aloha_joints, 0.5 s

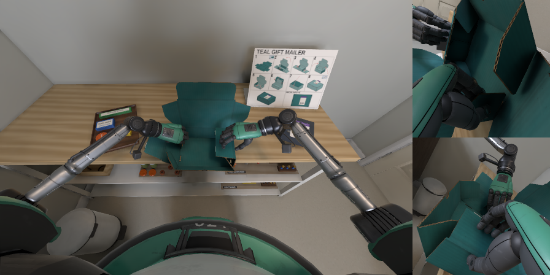R joints 21 36 -27 99 93 -73 -69, 407 -81 90, -1 35 -93, -3 93 35, 46, tips 15 17 124, 20 76 125, 3 79 125, -12 77 122, -27 80 109. L joints 21 46 -35 103 78 -53 -87, 462 139 45, 48 -10 -87, 17 98 -2, 0, tips 16 -38 123, 20 -54 125, 4 -52 124, -12 -53 120, -28 -51 109. Torso joints 314. Base. Head 2 50. Camera 100 4 561, 60 3 -80, 4 -100 0
[0.368, 0.808, -0.612, 1.797, 1.366, -0.933, -1.511, 0.00, 0.016, -0.038, 0.123, 0.020, -0.054, 0.125, 0.004, -0.052, 0.124, -0.012, -0.053, 0.120, -0.028, -0.051, 0.109, 0.375, 0.626, -0.474, 1.725, 1.621, -1.279, -1.202, 0.48, 0.015, 0.017, 0.124, 0.020, 0.076, 0.125, 0.003, 0.079, 0.125, -0.012, 0.077, 0.122, -0.027, 0.080, 0.109, 0.314, 0.000, 0.000, 0.000, 0.043, 0.873]

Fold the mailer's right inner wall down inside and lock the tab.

[0.355, 0.900, -0.518, 1.950, 1.398, -0.983, -1.179, 0.38, 0.015, -0.017, 0.124, 0.021, -0.074, 0.125, 0.004, -0.072, 0.125, -0.012, -0.072, 0.121, -0.028, -0.073, 0.109, 0.376, 0.625, -0.479, 1.716, 1.615, -1.281, -1.202, 0.32, 0.015, 0.017, 0.124, 0.021, 0.077, 0.125, 0.004, 0.070, 0.125, -0.012, 0.077, 0.122, -0.027, 0.079, 0.109, 0.314, 0.000, 0.000, 0.000, 0.044, 0.872]
